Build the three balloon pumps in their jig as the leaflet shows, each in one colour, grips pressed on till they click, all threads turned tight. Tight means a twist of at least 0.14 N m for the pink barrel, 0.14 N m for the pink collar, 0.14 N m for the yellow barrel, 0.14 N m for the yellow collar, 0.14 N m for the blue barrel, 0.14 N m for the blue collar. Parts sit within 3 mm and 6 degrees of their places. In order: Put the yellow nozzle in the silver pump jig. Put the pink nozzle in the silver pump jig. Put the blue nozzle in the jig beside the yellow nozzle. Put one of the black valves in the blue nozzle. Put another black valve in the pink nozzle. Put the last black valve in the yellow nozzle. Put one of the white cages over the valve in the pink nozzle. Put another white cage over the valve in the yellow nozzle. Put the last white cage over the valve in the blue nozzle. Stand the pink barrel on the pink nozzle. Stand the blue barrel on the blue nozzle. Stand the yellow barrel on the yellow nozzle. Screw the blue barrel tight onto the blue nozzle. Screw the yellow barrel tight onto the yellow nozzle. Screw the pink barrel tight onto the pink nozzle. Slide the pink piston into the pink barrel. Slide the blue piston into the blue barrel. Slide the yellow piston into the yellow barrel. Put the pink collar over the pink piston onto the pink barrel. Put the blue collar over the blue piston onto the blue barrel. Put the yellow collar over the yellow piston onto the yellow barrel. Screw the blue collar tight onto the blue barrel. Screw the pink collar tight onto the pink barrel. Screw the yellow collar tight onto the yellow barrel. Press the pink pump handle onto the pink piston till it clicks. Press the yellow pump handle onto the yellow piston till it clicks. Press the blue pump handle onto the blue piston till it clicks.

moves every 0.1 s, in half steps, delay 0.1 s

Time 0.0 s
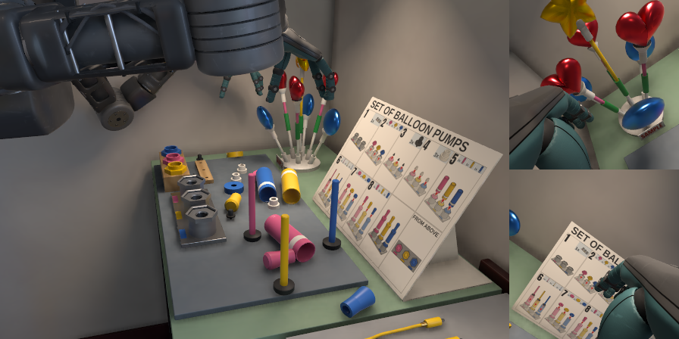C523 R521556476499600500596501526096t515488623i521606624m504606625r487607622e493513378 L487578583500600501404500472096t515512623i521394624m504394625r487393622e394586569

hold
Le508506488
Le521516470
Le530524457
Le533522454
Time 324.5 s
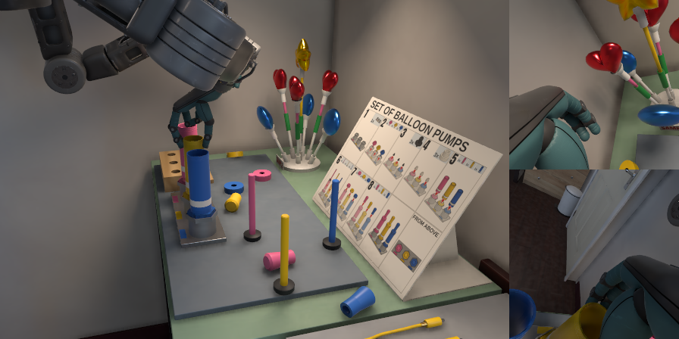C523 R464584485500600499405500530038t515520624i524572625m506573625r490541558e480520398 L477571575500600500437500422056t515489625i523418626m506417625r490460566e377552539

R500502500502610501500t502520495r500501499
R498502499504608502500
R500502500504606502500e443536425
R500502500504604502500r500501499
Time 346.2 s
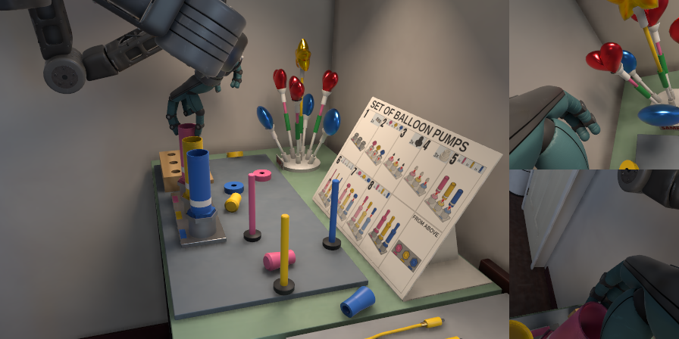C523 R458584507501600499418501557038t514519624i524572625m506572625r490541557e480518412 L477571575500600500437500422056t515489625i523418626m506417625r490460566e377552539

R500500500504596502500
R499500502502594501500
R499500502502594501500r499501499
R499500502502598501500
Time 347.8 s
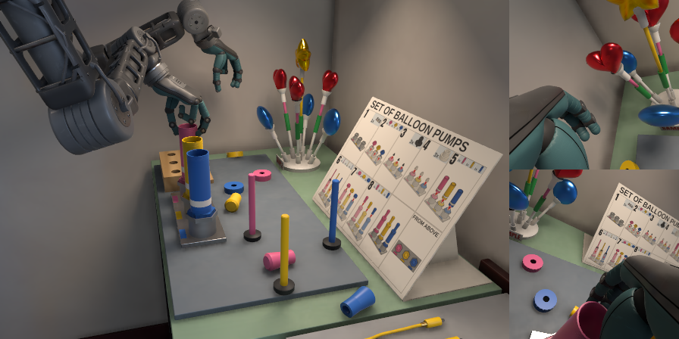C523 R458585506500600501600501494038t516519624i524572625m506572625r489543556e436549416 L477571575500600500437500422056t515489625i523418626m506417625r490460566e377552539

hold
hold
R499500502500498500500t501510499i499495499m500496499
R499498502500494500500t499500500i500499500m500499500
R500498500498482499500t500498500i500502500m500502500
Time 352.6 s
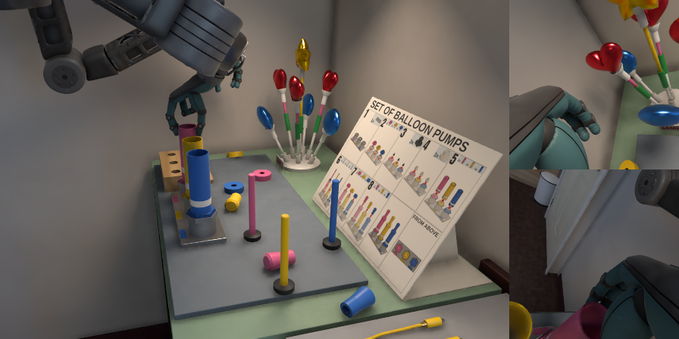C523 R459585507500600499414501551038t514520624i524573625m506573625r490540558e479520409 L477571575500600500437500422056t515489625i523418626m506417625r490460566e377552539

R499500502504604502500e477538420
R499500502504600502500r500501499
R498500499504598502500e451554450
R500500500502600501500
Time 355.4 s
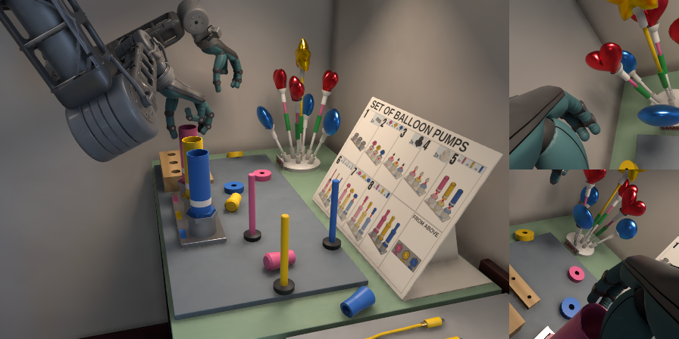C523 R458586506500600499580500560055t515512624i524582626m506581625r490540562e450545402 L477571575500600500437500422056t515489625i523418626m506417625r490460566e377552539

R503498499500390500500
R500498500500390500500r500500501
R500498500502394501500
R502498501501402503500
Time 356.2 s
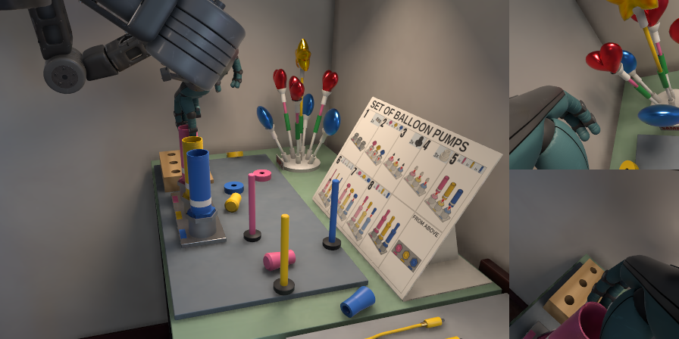C523 R459585507501600500452501588055t515512624i524582626m506581625r490540566e480519400 L477571575500600500437500422056t515489625i523418626m506417625r490460566e377552539

R499498502497398501500
R499498502498392499500
R499498502498390499500
R497500501498396499500
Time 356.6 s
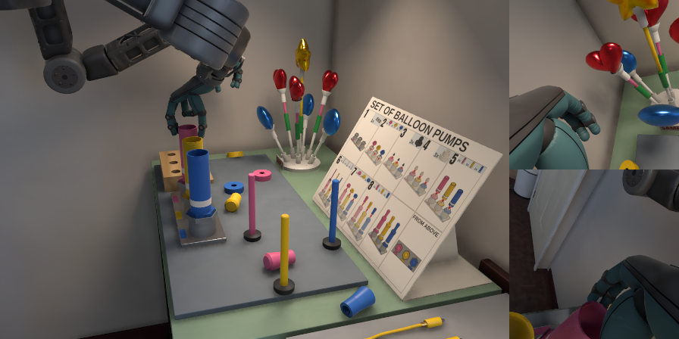C523 R459585507500600500404500527055t515512624i524582626m506581625r490540566e480515421 L477571575500600500437500422056t515489625i523418626m506417625r490460566e377552539

R497500501498412499500
R500500500498438499500
R503500499498468499500
hold
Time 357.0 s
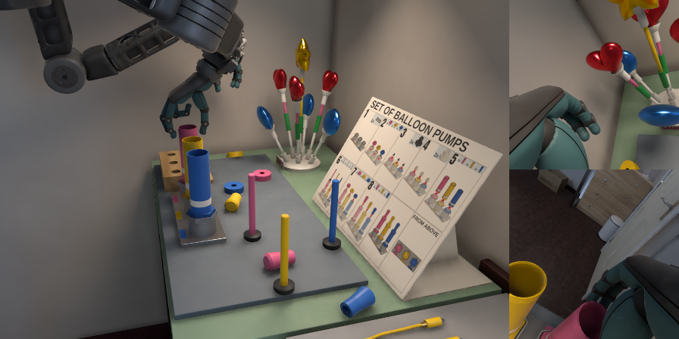C523 R459584507500600500404500473055t515512624i524582626m506581625r490540566e476512433 L477571575500600500437500422056t515489625i523418626m506417625r490460566e377552539

hold
hold
Rt500505500i499495500m500495500
hold
Rt500505500i500494500m500495500
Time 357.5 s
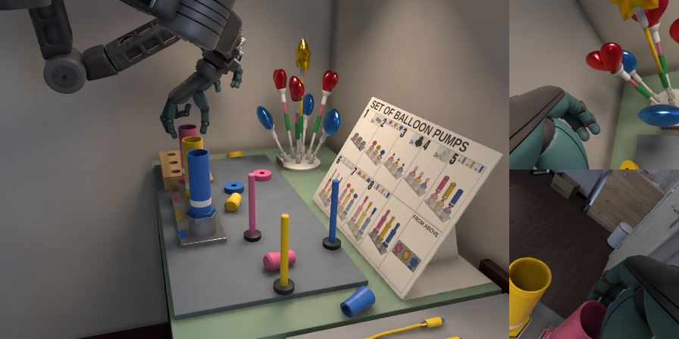C523 R459584507500600500404500471050t515514624i524579626m506579625r490540566e476512434 L477571575500600500437500422056t515489625i523418626m506417625r490460566e377552539

Rt500504500i500494500m500495500
Rt500504500i500494500m500495500
Rt500504500i500497500m500495500
Rt500501500i500498499m500499500
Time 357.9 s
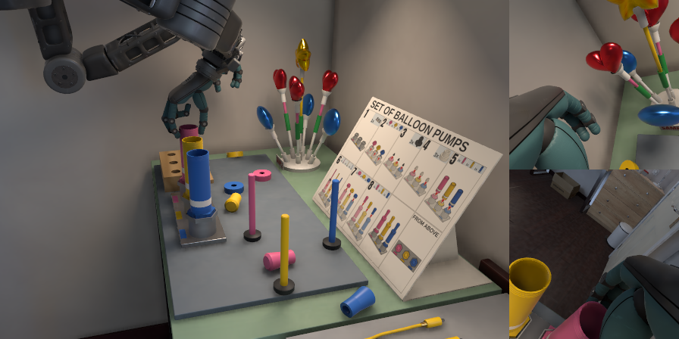C523 R459584507500600500404500471041t515518625i524574626m506574625r490540566e476512434 L477571575500600500437500422056t515489625i523418626m506417625r490460566e377552539

R500500500t500508499i500495499m500498499r500500499
Rt501515497i499491498m500494498r500500497
Rt502520496i499489498m500492498
R500500500500510500500m500492498r500500497
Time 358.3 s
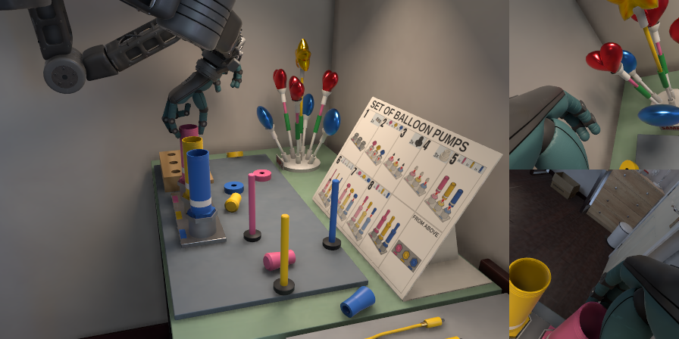C523 R459584507500600500404500472038t515519624i524573625m506572625r490540564e476512434 L477571575500600500437500422056t515489625i523418626m506417625r490460566e377552539

R500500500500528500500t502520496i498488498m500490498r500500497
R500500500500552500500r500500497
R500500500500580500500m500491497r500500497
R500500500502602501500
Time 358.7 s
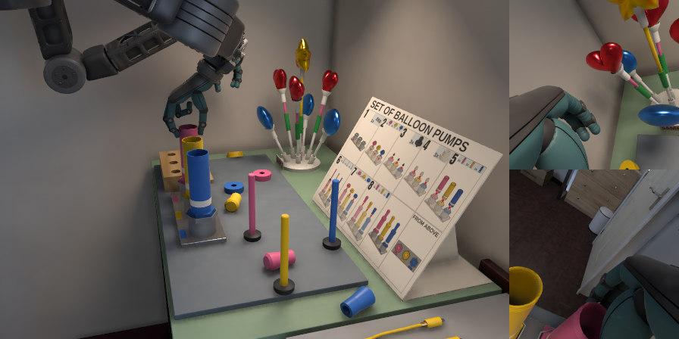C523 R459584507500600499400500496038t515519624i524572626m506572626r490540560e477514429 L477571575500600500437500422056t515489625i523418626m506417625r490460566e377552539

R501502498502610501500r500501497
R501502498502610501500e509516400
R500500500504606502500e495524409
R501500503504604502500r500501499e463556415
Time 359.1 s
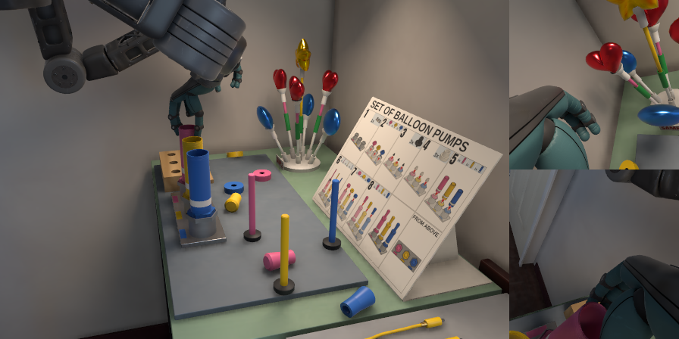C523 R459585507501600499425501566038t515519624i524572626m507571625r490541557e480519409 L477571575500600500437500422056t515489625i523418626m506417625r490460566e377552539

R499500502504604502500e446568429
R499500502502602501500
R502500501502602501500r499502499
R502500501502604501500
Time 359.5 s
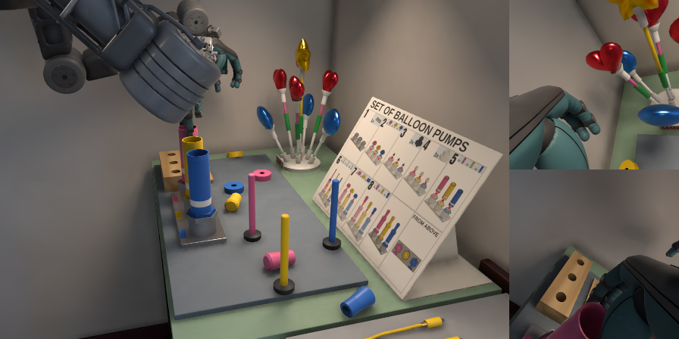C523 R459585507499600499495501600038t514519624i524572626m507571625r490542556e468532394 L477571575500600500437500422056t515489625i523418626m506417625r490460566e377552539

R499500502502608501500
R499500502503610499500
R501500503503612499500e406558543
R502500501501612498500e417544562
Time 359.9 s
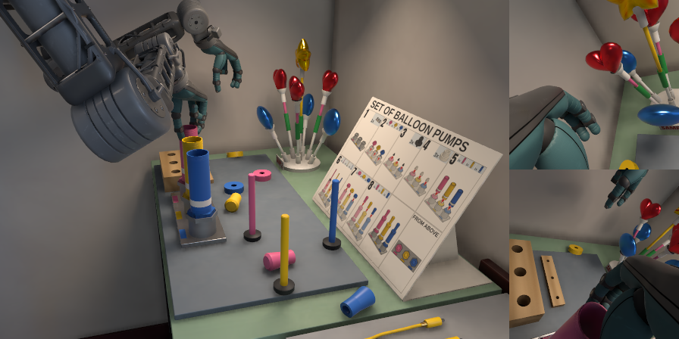C523 R458586506498600500565501576038t514519624i524572626m507571625r489544555e450546397 L477571575500600500437500422056t515489625i523418626m506417625r490460566e377552539

R502500501501612498500
R502500501500610500500e418524587
R499500502498596499500t504520495
R499500502498574499500e474496567
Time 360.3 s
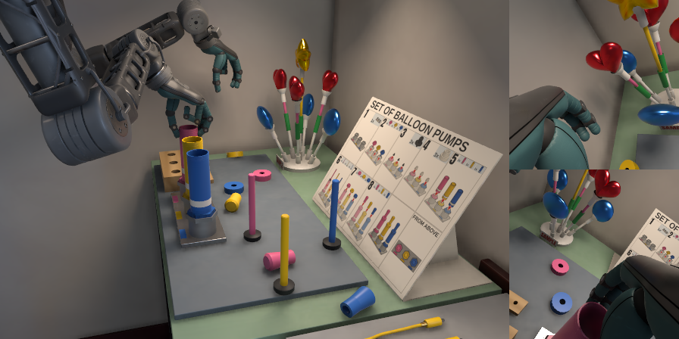C523 R458586506498600501598501520038t514519624i524572626m507572625r489544555e437550408 L477571575500600500437500422056t515489625i523418626m506417625r490460566e377552539

R498500499498542499500
hold
R498500499498504499500
hold
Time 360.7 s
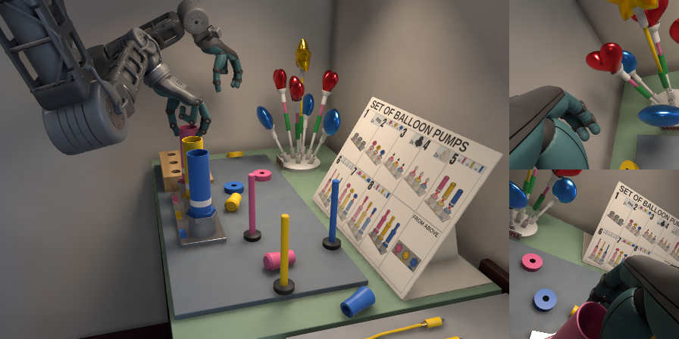C523 R458586506499600501600501494038t516519624i524572626m507571625r489544555e434550417 L477571575500600500437500422056t515489625i523418626m506417625r490460566e377552539

hold
R502500501500498500500t501510499i499494499m500496499e516496499
R502500501500494500500t499500500i500499500m500499500e525494494
R502498501499482497500t500498500i500502500m500502500e528496484
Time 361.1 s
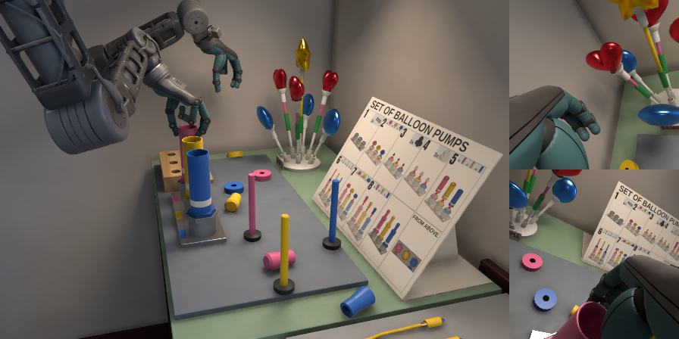C523 R458586506500600501600500494039t515518624i524572626m507571625r489544555e434550417 L477571575500600500437500422056t515489625i523418626m506417625r490460566e377552539

R500500500499464497500t500497500i500504500m500504500
R498500499500434500500t500493500i500511500m500510500r500499502
R501500498500410500500t500493500i500509499m500509500r501497506e568482424
R501500498498396499500t500497500i500505499m500505500r501497506
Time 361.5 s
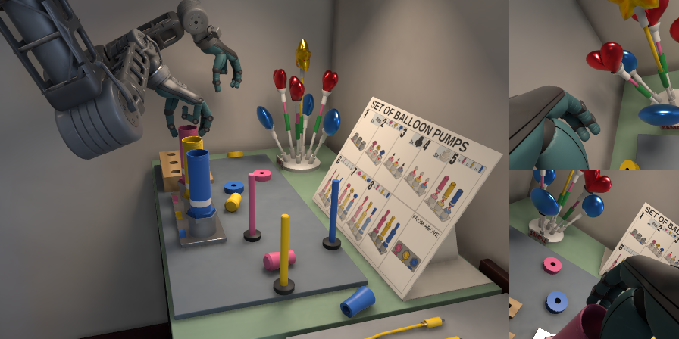C523 R458586507500600500596500527052t515512624i524580626m507579625r489543557e441549411 L477571575500600500437500422056t515489625i523418626m506417625r490460566e377552539

R500500500498392499500t500501500r500498506
R499500502500390500500i500499500r500500505e586448437
R500500500502392501500
R503498499502392501500r500500502
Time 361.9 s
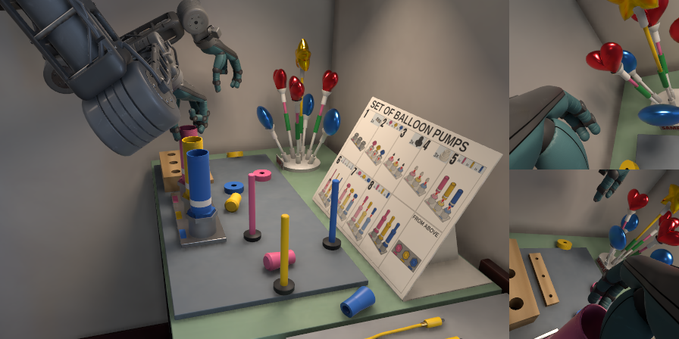C523 R459586506500600499544501590055t515512624i524582625m507582625r490541565e462538395 L477571575500600500437500422056t515489625i523418626m506417625r490460566e377552539

R500498500500392500500
R502498501500398500500
R502498501499406502500
R502498501499410502500
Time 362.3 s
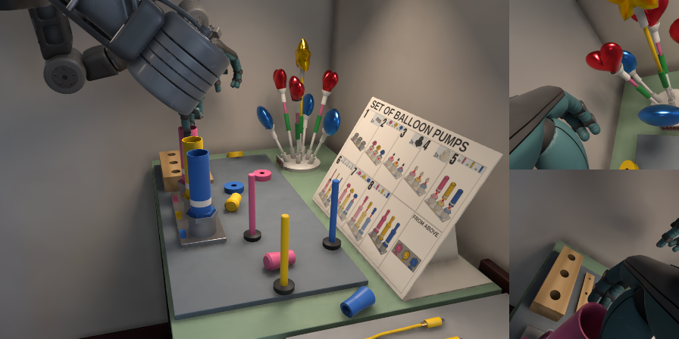C523 R459585506501600499475501597054t515512624i524581625m507582625r490540566e477523396 L477571575500600500437500422056t515489625i523418626m506417625r490460566e377552539

R501500503499410502500
R501500503500408500500
R499498502500402500500
R499498502500402500500
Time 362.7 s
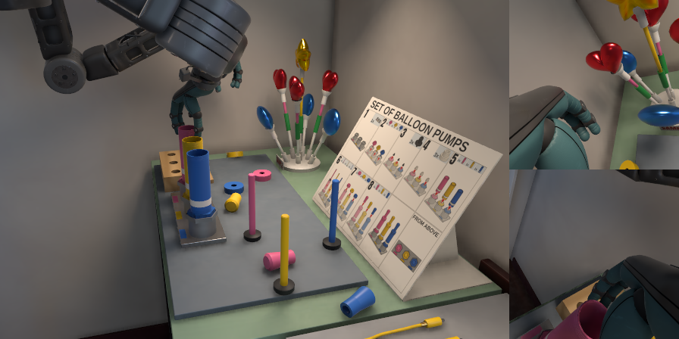C523 R459585507501600500422501562054t515512624i524581625m507582625r490540566e481516408 L477571575500600500437500422056t515489625i523418626m506417625r490460566e377552539

R499498502499412502500
R499500502497434501500
R500500500498464499500
hold
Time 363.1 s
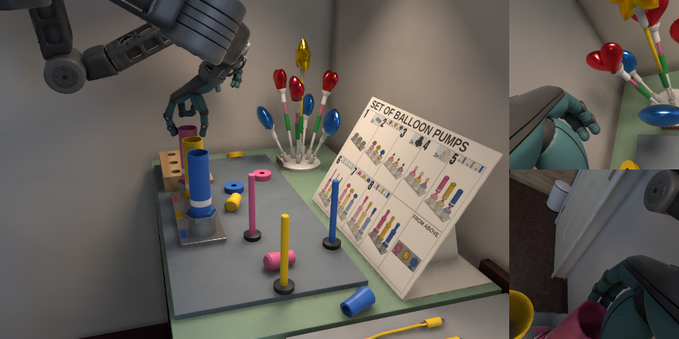C523 R459585507500600500402500519054t515512624i524581625m507582625r490540566e479515421 L477571575500600500437500422056t515489625i523418626m506417625r490460566e377552539

hold
hold
Rt500502500i500498500m500498500
Rt500505500i500495500m500495500
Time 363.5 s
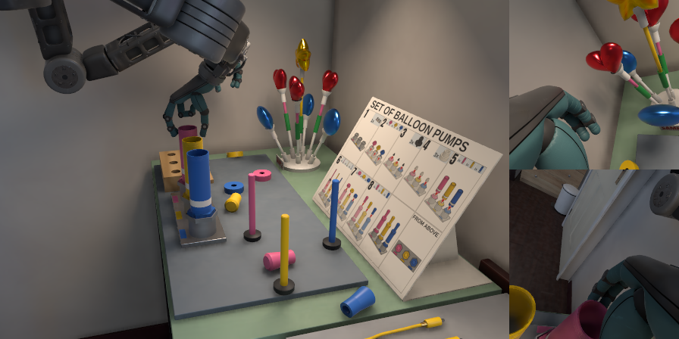C523 R459585507500600500402500519054t515512624i524581625m507582625r490540566e480515421 L477571575500600500437500422056t515489625i523418626m506417625r490460566e377552539

Ri500495500m500495500
Rt500505500i500495500m500495500
Rt500504500i500495500m500495500
Rt500504500i500495500m500495500
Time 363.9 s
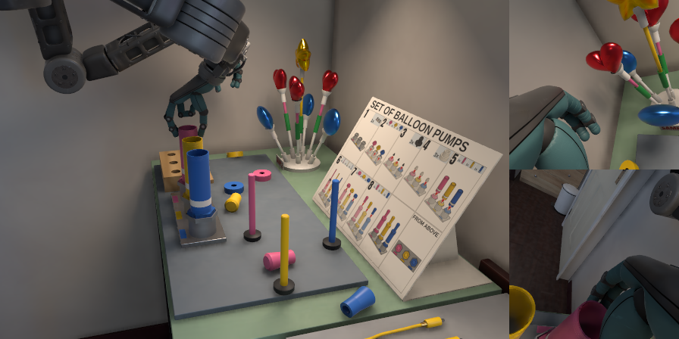C523 R459585507500600500402500519043t515517624i524575625m506575625r490540566e480515421 L477571575500600500437500422056t515489625i523418626m506417625r490460566e377552539

Rt500499500i500501500m500495500
Rt500501500i500499500m500499500
R500500500t500509499i499496500m500497499r500500499
Rt501518497i499492499m500494498r500500497
hold
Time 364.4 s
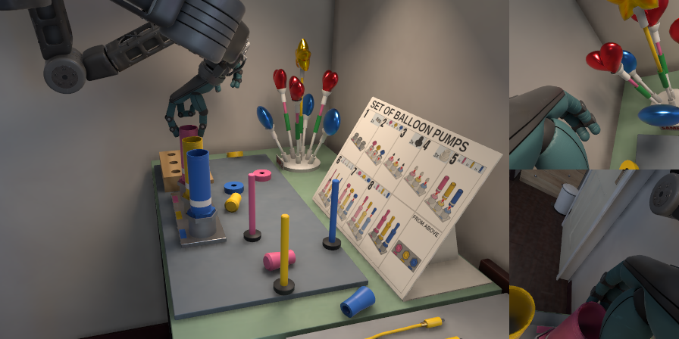C523 R459585507500600500402500519040t515518625i524574626m507572625r490540566e480515421 L477571575500600500437500422056t515489625i523418626m506417625r490460566e377552539

R500500500500514500500t501513497r500500497
R500500500500532500500t501512498r500500497
R501500498500560500500
R500500500502582501500r500501497e510508425
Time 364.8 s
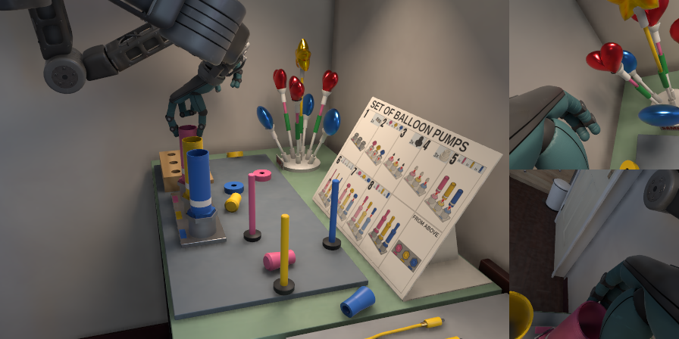C523 R459585507500600499406500533038t515519624i524574626m507572625r490540561e480516415 L477571575500600500437500422056t515489625i523418626m506417625r490460566e377552539

R500502500502596501500t501513498
R500502500502596501500t501515497i499492498m499493498r500501497e495518424
R500500500504588502500t502518496i499491498m499492497e481534435
R500500500504574502500i499491498m499491497r500501498
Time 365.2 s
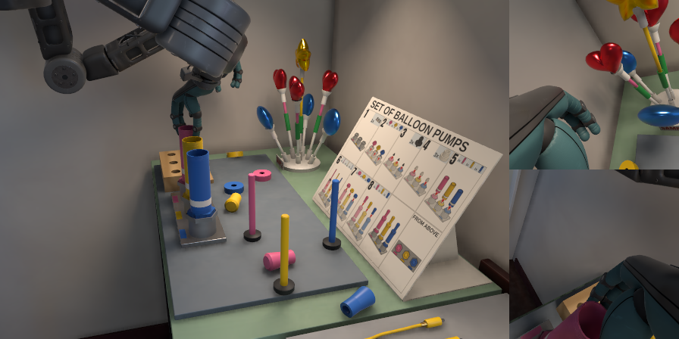C523 R459585507500600499445501583038t515519624i524573625m506572625r490541558e480520400 L477571575500600500437500422056t515489625i523418626m506417625r490460566e377552539

R499500502502550501500
R501498503502524501500r500501499
Rr500501499
hold
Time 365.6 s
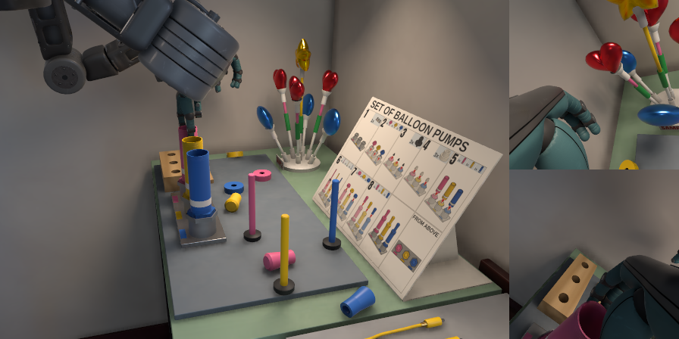C523 R459585507500600500471500596038t515520624i524573625m506572625r490542556e477523397 L477571575500600500437500422056t515489625i523418626m506417625r490460566e377552539

hold
R499500502500516500500
R499500502500532500500
R497500501501540503500
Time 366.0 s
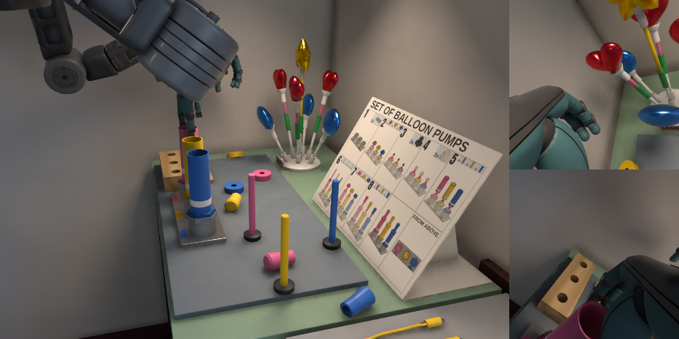C523 R459585507500600500475500597038t515520624i524573625m506572625r490543556e477523396 L477571575500600500437500422056t515489625i523418626m506417625r490460566e377552539

R500500500502540501500
R502500501502540501500
R502500501503540499500
R499500502502540501500
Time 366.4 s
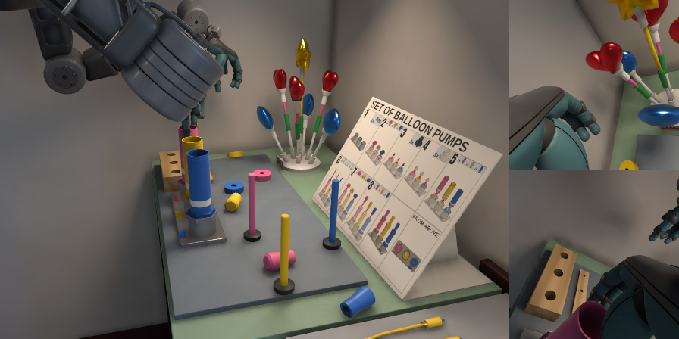C523 R459586507499600500506500600038t515520624i524573625m506572625r490543556e470531394 L477571575500600500437500422056t515489625i523418626m506417625r490460566e377552539

R499500502500540500500
R501500503500540500500
R502500501503540499500
R500500500503540499500e470524507
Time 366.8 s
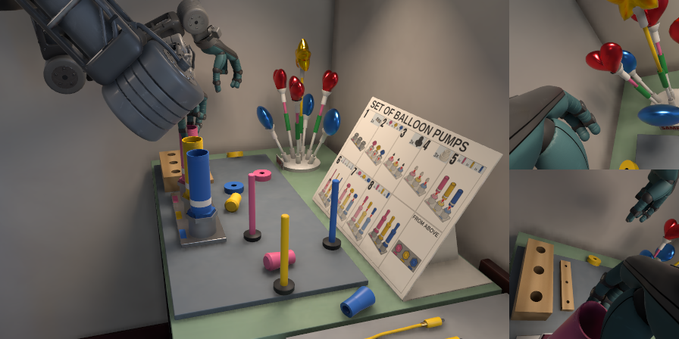C523 R459586507499600499530501595038t513520624i524573625m506572625r490543556e465536394 L477571575500600500437500422056t515489625i523418626m506417625r490460566e377552539

R500500500501540498500t506518496i498491498
R499500502500540500500
R499500502500538500500
R499500502500530500500
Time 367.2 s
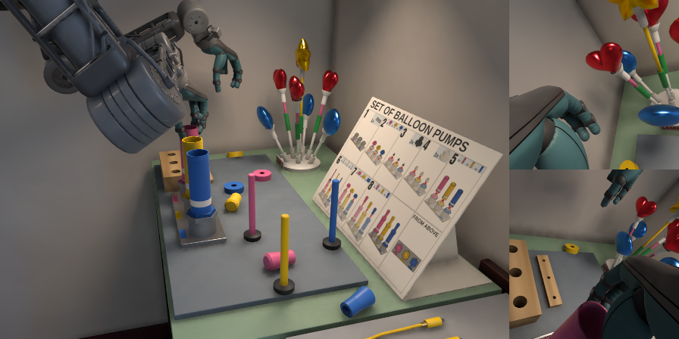C523 R459586507499600500555500583037t512520624i524573625m506572625r490543556e459541396 L477571575500600500437500422056t515489625i523418626m506417625r490460566e377552539

R500500500500498500500t509518497i498490498
hold
hold
hold
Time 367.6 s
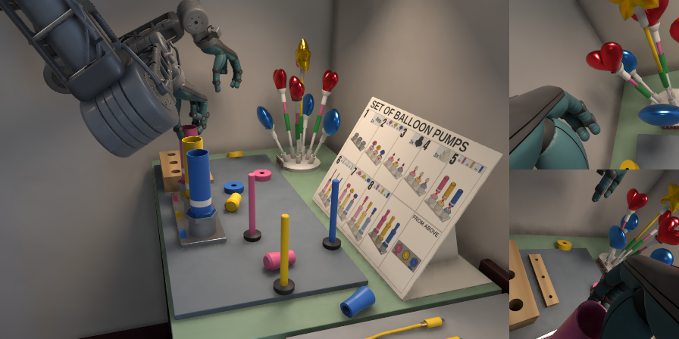C523 R459586506499600500559501580037t514520624i524573625m506571625r490543556e457542396 L477571575500600500437500422056t515489625i523418626m506417625r490460566e377552539

R499500502
Rt506517497i498491498m500494498
Rt503507499i499496499m500497499
Rt500499500i500501500m500501500
Rt500497500i500503500m500503500
Rt500496500i500504500m500504500
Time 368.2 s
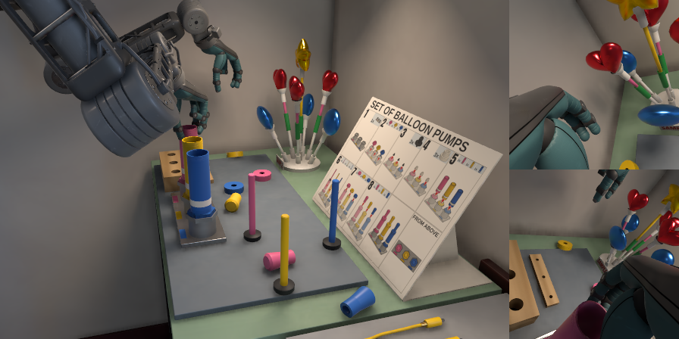C523 R459586507499600500559501581040t513518624i524574625m506572625r490543556e457542396 L477571575500600500437500422056t515489625i523418626m506417625r490460566e377552539

Rt501492500i500509500m500509500r500499503
Ri500506500m500508500r500497506
Rt501496500i500504500r500498507
Rt501500500r500499506
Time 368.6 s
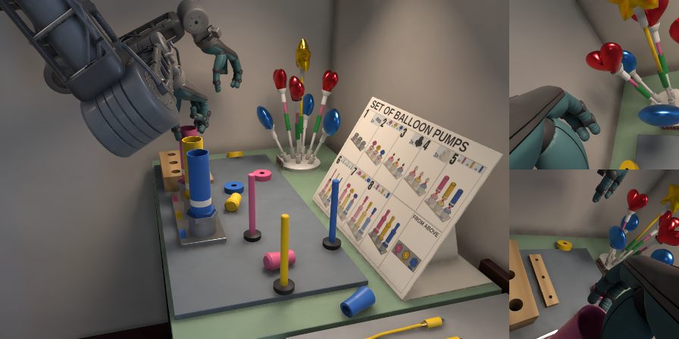C523 R459586507499600500560501580056t514510624i524582625m506582625r490541561e457542396 L477571575500600500437500422056t515489625i523418626m506417625r490460566e377552539

Rr500500504
Rr500500503
R500486500m501501500
R500466500
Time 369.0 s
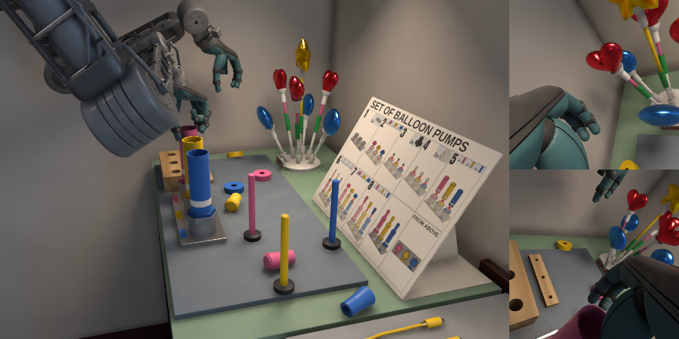C523 R459586507499600500560501580056t515511624i524582625m506582625r490541565e457542396 L477571575500600500437500422056t515489625i523418626m506417625r490460566e377552539

R500456500
R500460500
R500474500
R500488500
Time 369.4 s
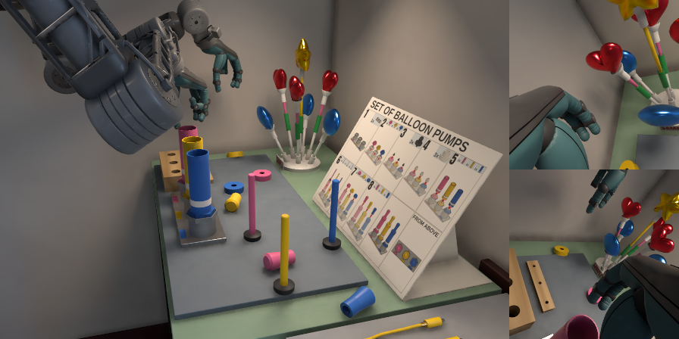C523 R459578507499600500560501580056t515511624i524582625m507583625r490541566e458541397 L477571575500600500437500422056t515489625i523418626m506417625r490460566e377552539

hold
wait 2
R504500502 B499500500
R507500504 B497500500
R512500503 B494500500
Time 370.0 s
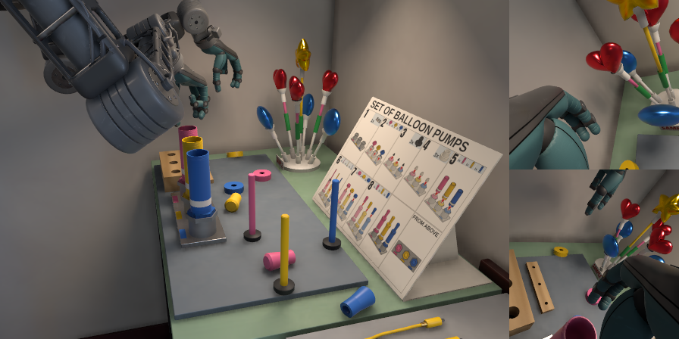C523 R459577507499600500560501580056t515511624i524582625m507583625r490541566e458541398 L477571575500600500437500422056t515489625i523418626m506417625r490460566e377552539

R516500503 B492500500
R520500505e512492503 B489500500
R523500507e513490504 B487500500
R525502508 B485500500
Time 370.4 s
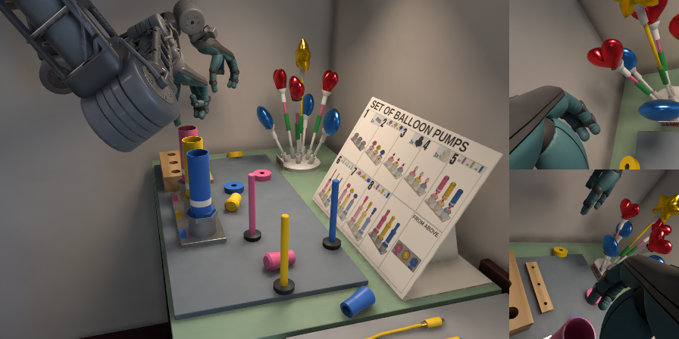C523 R459577507499600500560501580056t515511624i524582625m507583625r490541566e457540397 L474571574500600500437500422056t515489625i523418626m506417625r490460566e374552538

R528502507 B484500500
R531500509 B484501500
R531498509 B484501500
R530500508 B485500500
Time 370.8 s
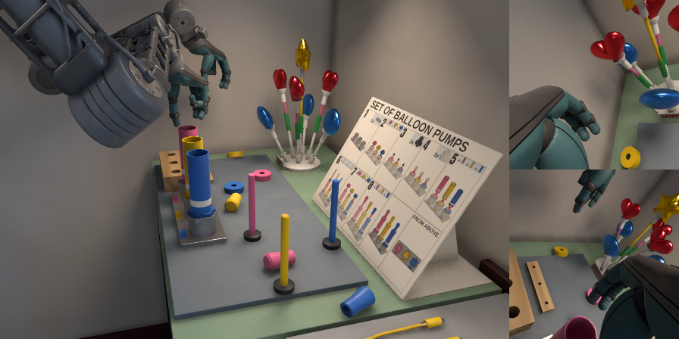C523 R459577507499600500560501580056t515511624i524582625m507583625r490541566e453538397 L468571572500600500437500422056t515489625i523418626m506417625r490460566e368552537

R527500504 B486500500
R524500505 B487500500
R522498509 B489500500
R516500503 B491500500
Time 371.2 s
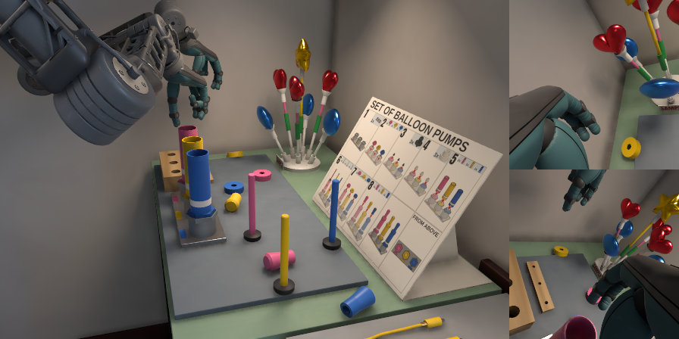C523 R459577507499600500560501580056t515511624i524582625m507583625r490541566e449537396 L463571571500600500437500422056t515489625i523418626m506417625r490460566e362552535

R513500502 B494500500
hold
hold
hold
